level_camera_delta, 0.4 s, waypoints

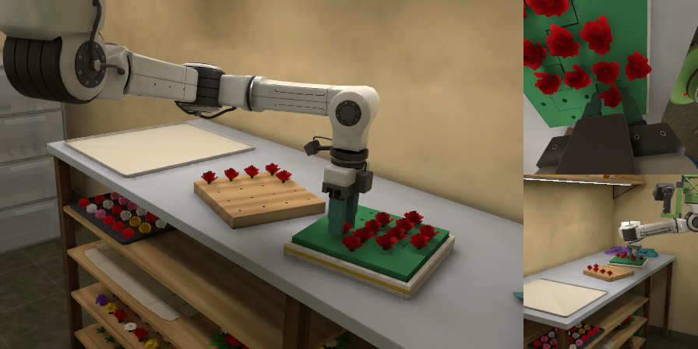R 171 422 930, 0 100 0, -58 0 -81, 38. Base. Camera 484, 1 33 94, 100 -4 0

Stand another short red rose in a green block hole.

R500479503500500500500 B500500500
